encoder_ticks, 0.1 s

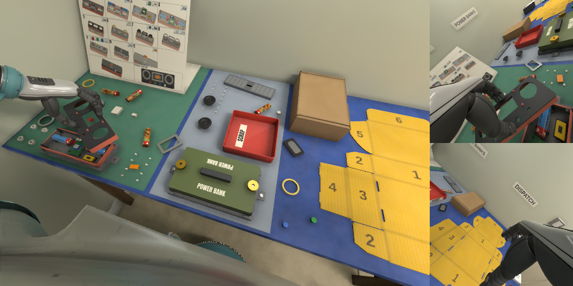R joints -7 75 76 125 95 -112 22, 314 -453 313, 0 0 -100, 100 0 0, 96, tips 15 -12 123, 21 106 124, 4 106 125. L joints 114 113 -106 118 102 -57 -29, 356 463 99, 0 -2 -100, -87 49 -1, 56, tips 14 -15 124, 24 -84 125, 7 -87 125. Torso joints 251. Base. Head 18 57. Camera 158 22 470, 52 17 -84, 31 -95 0
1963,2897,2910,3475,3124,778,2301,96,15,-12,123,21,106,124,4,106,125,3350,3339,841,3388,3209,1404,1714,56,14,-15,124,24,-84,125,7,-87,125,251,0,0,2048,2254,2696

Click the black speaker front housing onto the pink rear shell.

1963,2897,2910,3475,3124,778,2301,96,15,-12,123,21,106,124,4,106,125,3323,3378,862,3428,3139,1431,1840,41,16,-36,120,23,-75,125,7,-76,123,251,0,0,2048,2253,2696
